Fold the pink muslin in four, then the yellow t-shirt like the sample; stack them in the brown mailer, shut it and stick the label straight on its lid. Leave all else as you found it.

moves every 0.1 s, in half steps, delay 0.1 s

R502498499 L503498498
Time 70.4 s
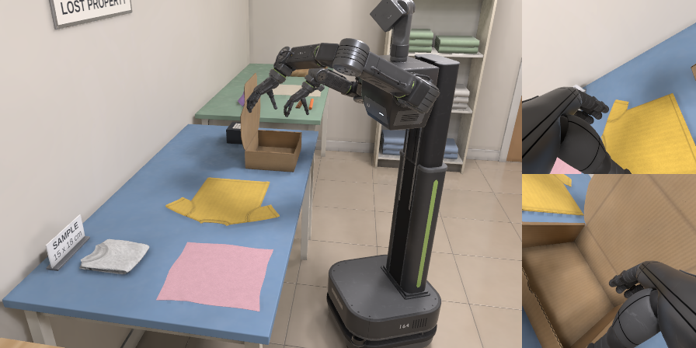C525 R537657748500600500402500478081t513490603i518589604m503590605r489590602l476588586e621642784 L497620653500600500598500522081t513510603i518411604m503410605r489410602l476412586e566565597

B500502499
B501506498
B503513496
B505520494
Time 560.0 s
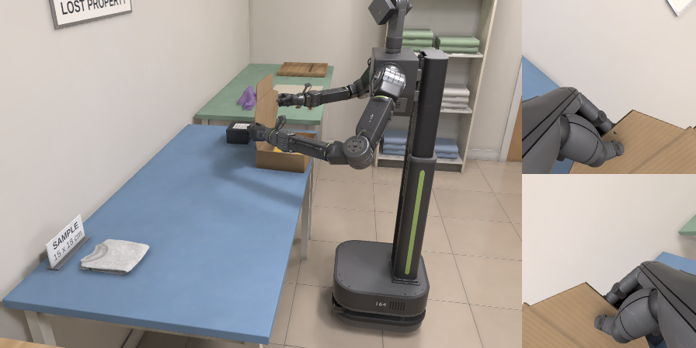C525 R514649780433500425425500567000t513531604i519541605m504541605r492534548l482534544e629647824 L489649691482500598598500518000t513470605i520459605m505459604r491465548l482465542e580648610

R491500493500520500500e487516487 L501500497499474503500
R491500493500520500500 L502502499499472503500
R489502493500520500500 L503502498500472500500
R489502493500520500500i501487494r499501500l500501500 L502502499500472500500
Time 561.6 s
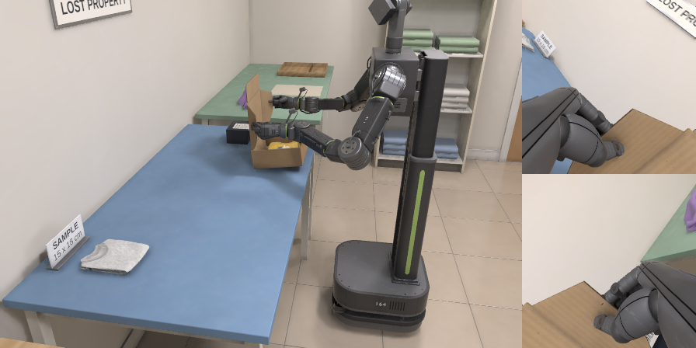C525 R505649776408500462462500592000t513531604i521542606m504541605r491536547l481536543e617659810 L488649691430500571571500570000t512470605i517458605m505459604r491464547l482465542e578652615

R490500487500512500500i496489495 L501504506500480500500t501473487m500503498
R490502487500510500500 L501504506500482500500
R493502488500510500500 L500504504500486500500
R494502490t499520491i498488494 L499504503501490502500
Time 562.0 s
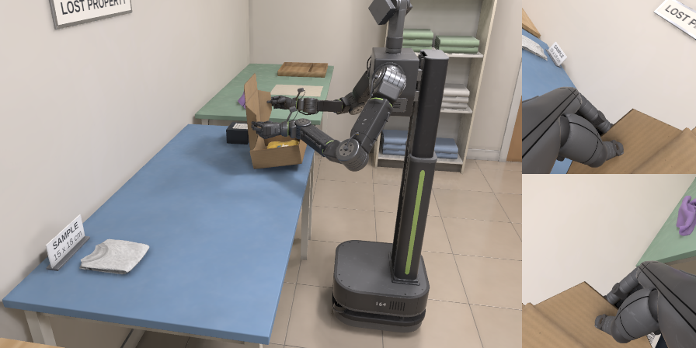C525 R504649775405500469469500595000t512531604i518542605m504541605r491536547l481536543e614661806 L489649692423501563563500577000t512469604i517458605m505458604r491464547l482465542e577655620

R498502492500504500500
hold
Rt500518492i499486494m500488493
R500502496 L500502500500498500500
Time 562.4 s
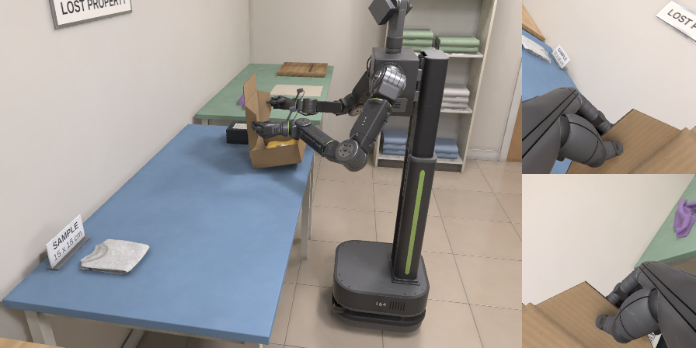C525 R503649774404500471471500596000t512532603i516542605m504541605r491536547l481536543e613662804 L488649692421500561561500579000t512469604i517458605m505458604r491464547l482465542e577656622

hold
Rt498519492i497490495m500489493
hold
hold
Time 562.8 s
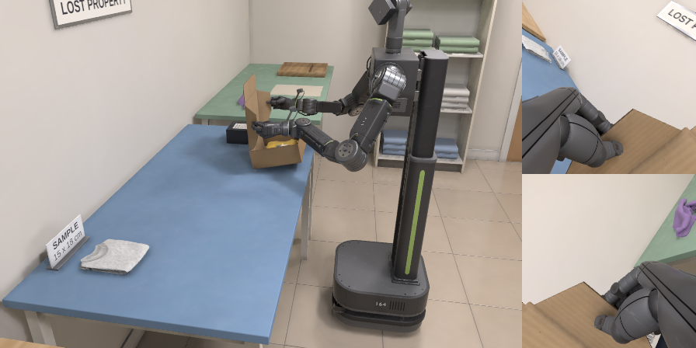C525 R503649774404500471471501596000t513531604i522541605m504541605r491536547l481536543e613663804 L488649692421500561561500579000t512469604i517458605m505458604r491464547l482465542e577657622

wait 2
R500498496 L500502500500498500500
R501496495 L500500500
R502492492501502502500 L501498502500496500500t500474488m500504499
R504492491 L501498502501496502500
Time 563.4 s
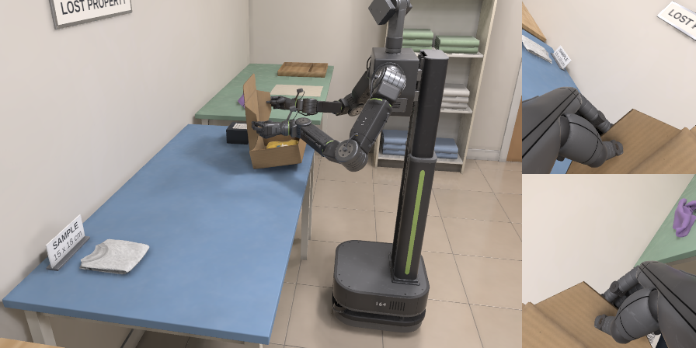C525 R503649774404500471471501596000t513531604i522541605m505541605r491536547l481536543e612663804 L489649692420501561561500580000t512469604i517458605m505458604r491464547l482465542e577657622

R504492491 L502496503501496502500
R504492491501502502500 L505498504501496502500
R504494491 L506498506500496500500
R505496492501504502500 L506498506500496500500
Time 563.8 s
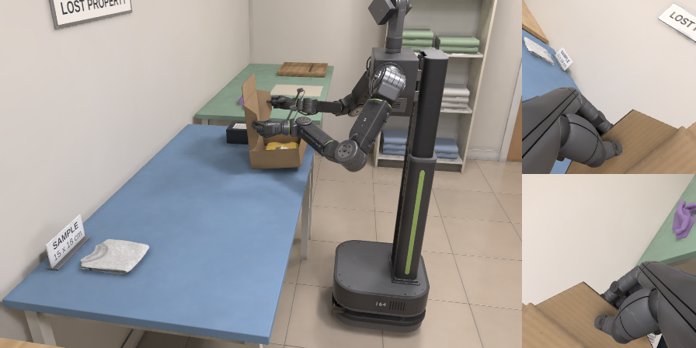C525 R503648773404500473473500596000t512531604i522541605m505541605r491536547l481536543e612663803 L489648692419500559559500581000t511468604i517458605m505458605r491464547l482465542e577657623

R507496491t500520492i495490496 L507496508499496503500m499506496
R507496491500504500500 L509496507499496503500
R507496491500504500500 L510496508
R507498491i495489494 L508498509500496500500
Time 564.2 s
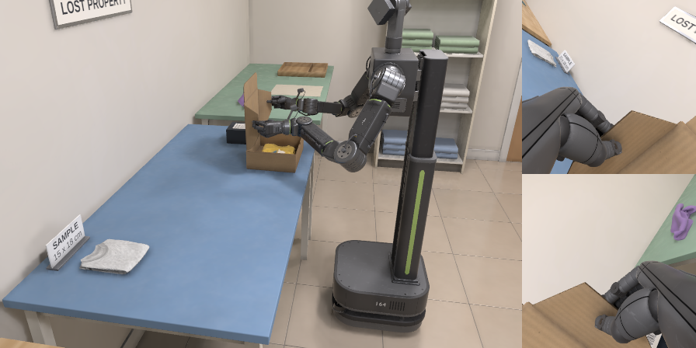C525 R504648772403500474474500597000t512531604i521541605m505541605r491536547l481536543e612664801 L490648692418500557557500582000t511468604i517458605m505457605r491464547l482465542e577658625

R506498490500504500500 L508498509
R504498491 L509498511500496500500e504514519
R505498488501504502500 L509498511e508516521
R505498488 L509498511500498500500e512520523
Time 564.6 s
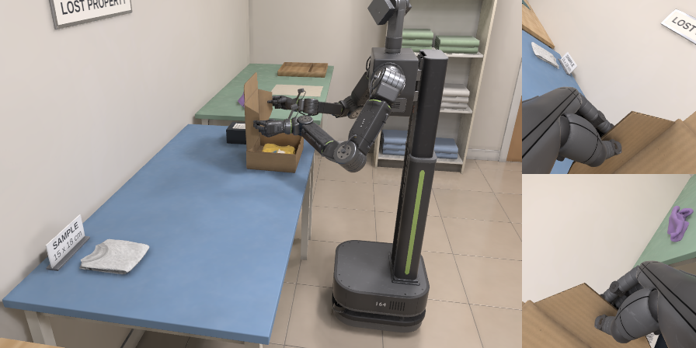C525 R505648771403500477477500597000t512531604i522541605m505541605r491536547l481536543e611665799 L491648693416500555555500584000t511467604i517458605m505457605r491464547l482465542e577660626

R506498490501504502500 L506496510501498502500e512518523
R504498491 L506498510e511516522
R502498492 L505498509
L506498506500500500500
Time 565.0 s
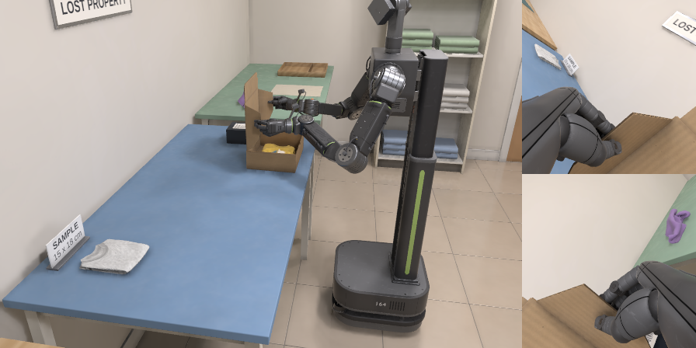C525 R505648769402500479479499598000t512531604i522541605m505541605r491536547l481536543e611666798 L491648695415500553553500585000t511467604i517458605m505457605r491464547l482465542e579663630

R501498495500500500500
Rt501521491i494488495
hold
hold
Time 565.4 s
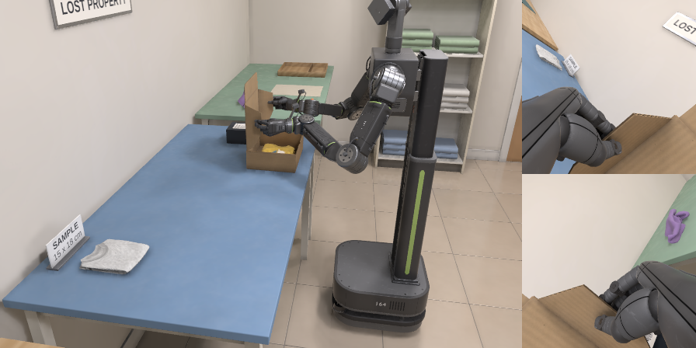C525 R505648769402500479479500598000t512531604i521541605m505541605r491536547l481536543e611666797 L492648695415500552552500585000t511468604i517458605m505457605r491464547l482465542e580663631

R502498499
hold
L503498505
R502498496 L504498507
R502498492498502501500 L507498508500500500500
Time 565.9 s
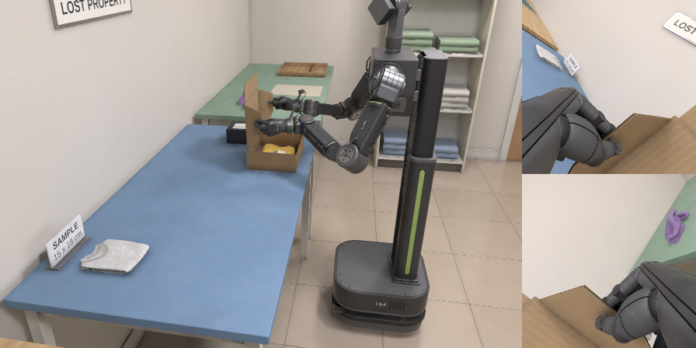C525 R505648769402500479479499598000t511531604i518541605m505541605r491536547l481536543e611666797 L492648695415500552552500585000t511468604i517458605m505457604r491464547l482465542e580663631

R505498488 L508498509498498501500e506510518
R503498486498504501500 L509498511e511516522
R503498486500504500500 L510496513e513518525
R502498485e498512473 L508496514501500502500e512516523
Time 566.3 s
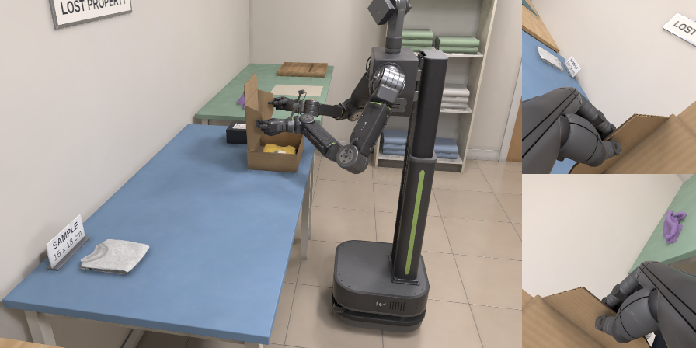C525 R506648767402500481481500598000t511531604i518541605m505541605r491536547l481536543e611667795 L493648696414500551551500586000t511468604i517458605m505457604r491464547l482465542e581665633

R502498485500502500500e502514468 L508498514
R502500485e503514470 L508498514
R501500486 L506500515500500500500e507510519
R501500486 L506500515e510512524
